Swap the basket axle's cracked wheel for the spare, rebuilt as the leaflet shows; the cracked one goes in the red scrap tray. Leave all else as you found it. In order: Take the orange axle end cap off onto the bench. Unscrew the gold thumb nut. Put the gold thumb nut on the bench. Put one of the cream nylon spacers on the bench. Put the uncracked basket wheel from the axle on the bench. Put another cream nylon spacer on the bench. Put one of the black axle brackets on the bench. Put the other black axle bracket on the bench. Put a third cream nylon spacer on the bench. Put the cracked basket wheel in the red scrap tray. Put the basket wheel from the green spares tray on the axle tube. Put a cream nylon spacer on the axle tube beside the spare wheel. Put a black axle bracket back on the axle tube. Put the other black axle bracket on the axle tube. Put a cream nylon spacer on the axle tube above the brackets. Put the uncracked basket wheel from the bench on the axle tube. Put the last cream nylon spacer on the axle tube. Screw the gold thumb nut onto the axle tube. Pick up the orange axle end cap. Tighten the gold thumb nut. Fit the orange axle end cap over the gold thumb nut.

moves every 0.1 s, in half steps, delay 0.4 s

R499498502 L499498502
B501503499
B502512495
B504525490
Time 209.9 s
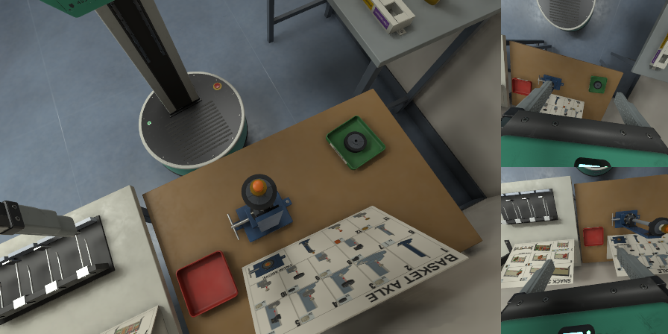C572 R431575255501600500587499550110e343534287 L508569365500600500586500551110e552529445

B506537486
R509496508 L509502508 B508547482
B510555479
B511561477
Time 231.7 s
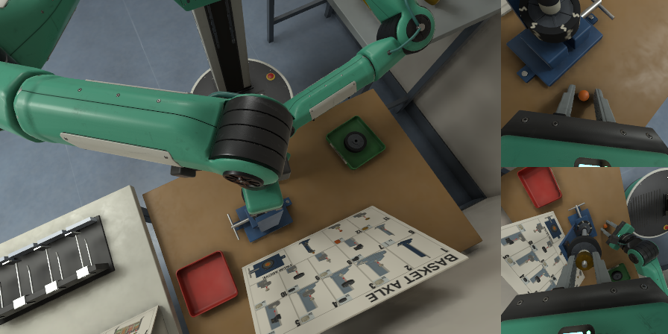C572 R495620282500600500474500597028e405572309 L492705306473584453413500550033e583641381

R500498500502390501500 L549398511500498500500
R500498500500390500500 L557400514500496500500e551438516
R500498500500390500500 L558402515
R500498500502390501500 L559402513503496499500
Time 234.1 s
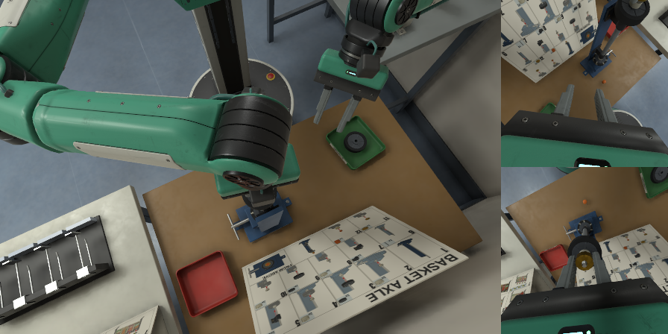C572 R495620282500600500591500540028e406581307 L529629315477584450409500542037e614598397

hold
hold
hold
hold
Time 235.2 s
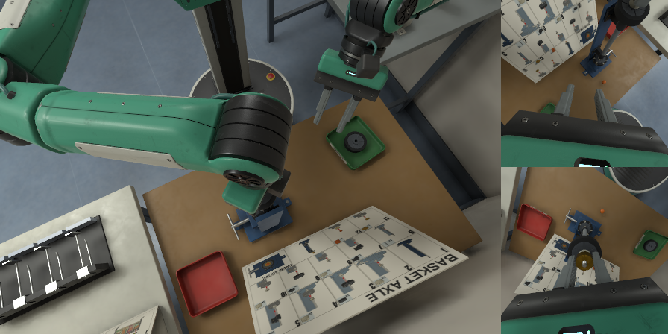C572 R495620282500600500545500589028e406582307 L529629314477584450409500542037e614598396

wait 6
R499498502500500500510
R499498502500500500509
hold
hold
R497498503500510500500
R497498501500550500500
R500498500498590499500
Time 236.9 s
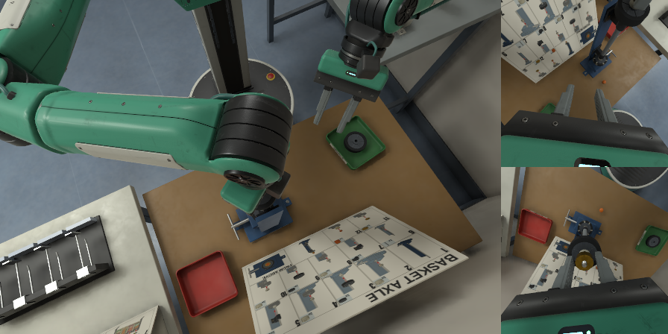C572 R495620282500600500565500576037e406581307 L529629314477584450409500542037e614598397

R497498501498612499500
R497498501498610499500
R497498501498612499500
R499498502498612499500e502494501
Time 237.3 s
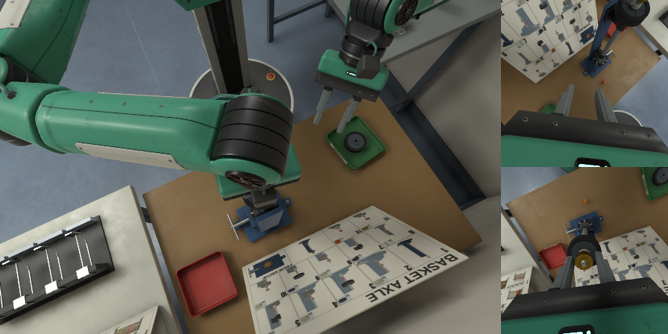C572 R495620282500600500600500504037e406581307 L529629314477584450409500542037e614598397

R499498502498612499500
R499498504500610500500
R499500504500610500500
R499498502498612499500
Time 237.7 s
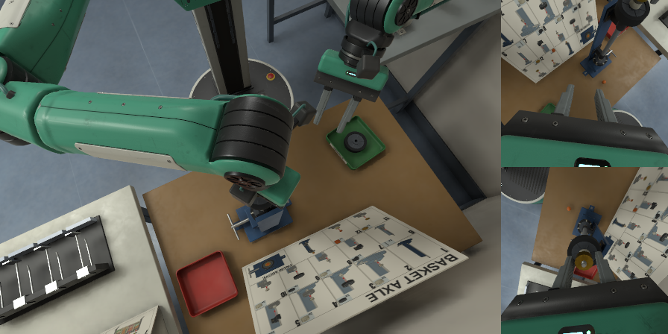C572 R495620282500600500571500430037e406580307 L529629314477584450409500542037e614598397

R499498502498612499500
R497498501498612499500
R497498501498612499500e502490501
R499498502500610500500
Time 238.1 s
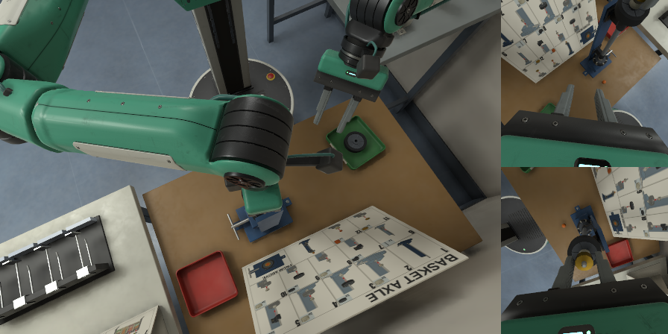C572 R495620282500600501497501400037e406580307 L529629314477584450409500542037e614598397

R499498502500610500500
R499498504497612501500
R499498504497612501500
R499498502498610499500
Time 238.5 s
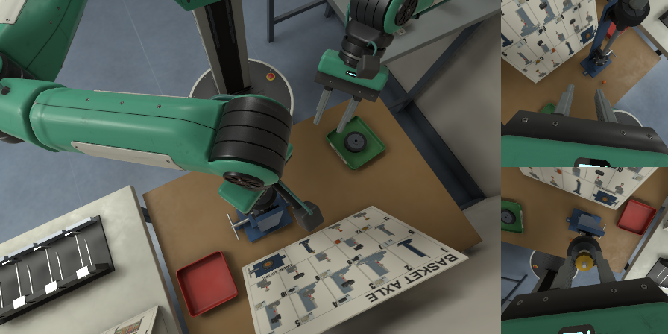C572 R495620282501600500425500434037e405578308 L529629314477584450409500542037e614598397

R499498502500612500500
R497498501500612500500
R497498501498610499500
R497498501498610499500e504486501
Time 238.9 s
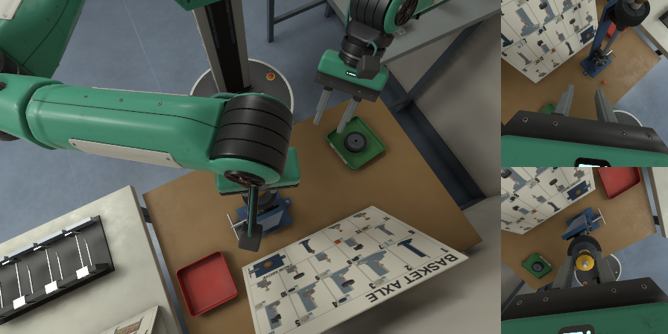C572 R495620282500600500401500510037e405577308 L529629314477584450409500542037e614598397

R499498502498612499500
R499496502498602499500
R499498504500560500500
R499498504500522500500
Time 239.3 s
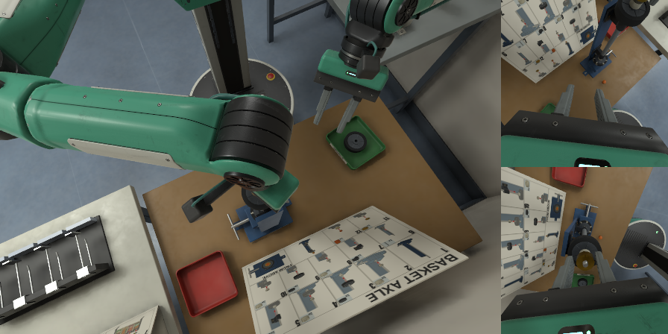C572 R495620282500600500440500580037e405575308 L529629314477584450409500542037e614598397

hold
R499498502500500500481
hold
hold
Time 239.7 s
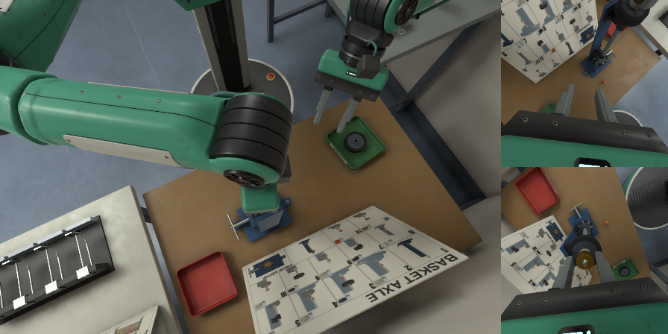C572 R495620282500600500494500600037e405574308 L529629314477584450409500542037e614598397

hold
R497498501500488500500
R497498501500448500500
R497498501500410500500
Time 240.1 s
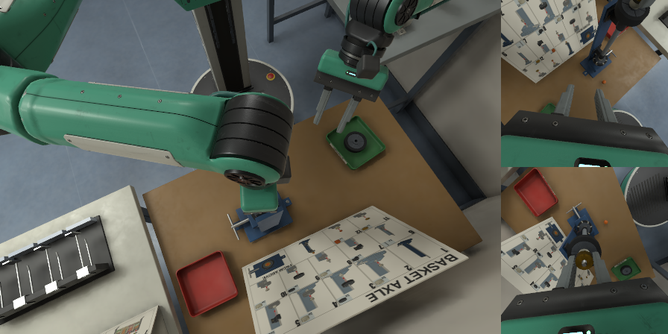C572 R495620282500600500494500600028e405574308 L529629314477584450409500542037e614598396

R498498499502392501500
R498498499502388501500
R498498499502386501500
R498498499502388501500
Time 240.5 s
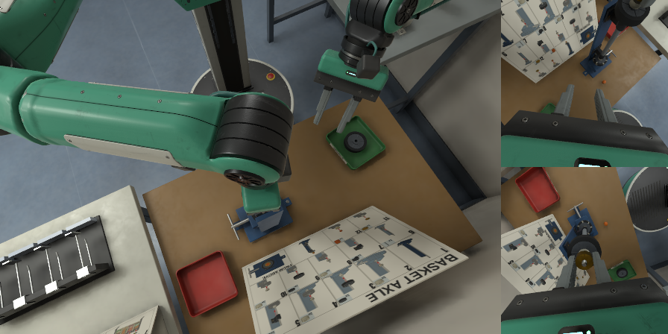C572 R495620282500600500479500598028e405574308 L529629314477584450409500542037e614598397

R498498499502388501500
R498498499502388501500
R501498498502386501500
R501498498500386500500
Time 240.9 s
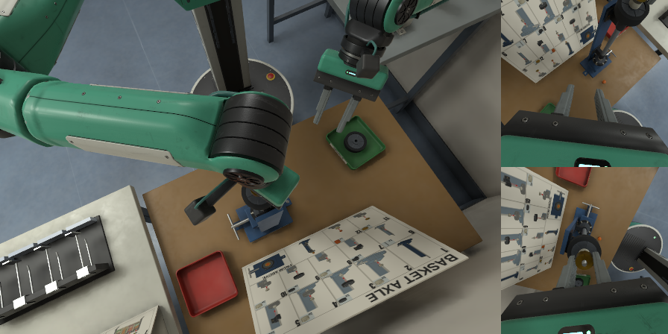C572 R495620282500600500414500552028e405576308 L529629314477584450409500542037e614598396

R501498498500388500500
R501498498500388500500
R501498498501386498500
R503498499501388498500
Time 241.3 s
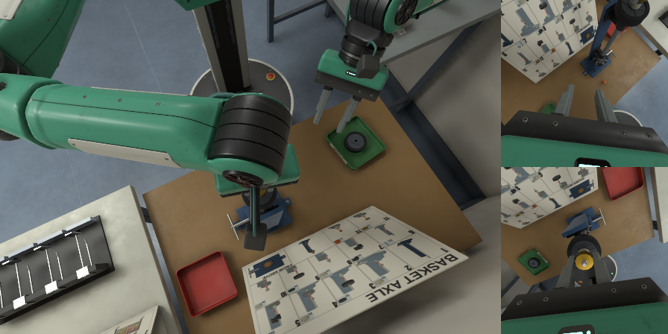C572 R494620282500600501404500472028e405578308 L529629314477584450409500542037e614598396

R502498501502388501500
R502498501502386501500
R502498501503386499500
R502498501503388499500
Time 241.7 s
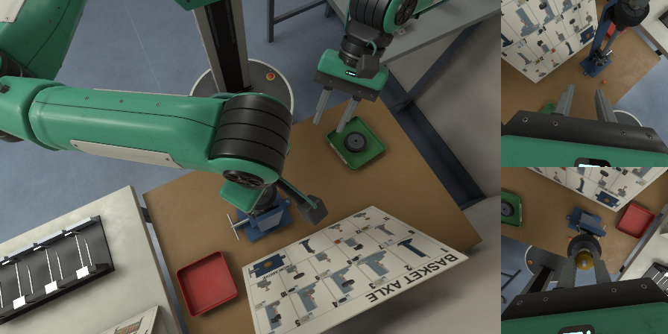C572 R494620282500600500465500406028e406579307 L529629314477584450409500542037e614598396

R502498501503388499500
R501498503502388501500
R501498503502388501500
R501498503504386501500
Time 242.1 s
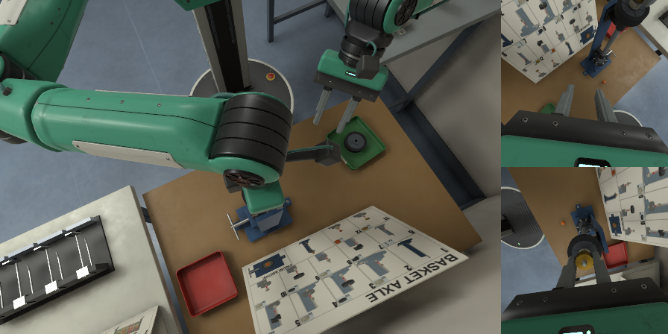C572 R494620282500600500546500411028e406580307 L529629314477584450409500542037e614598396

R501498503504386501500
R501498503501386503500
R499498502501388503500
R499498502502388501500
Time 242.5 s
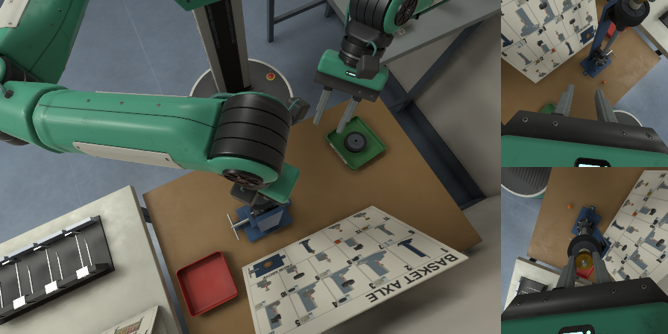C572 R495620282500600499596499473028e406581307 L529629314477584450409500542037e614598396

R499498502502388501500
R499498502500398500500
R499498502500438500500
hold
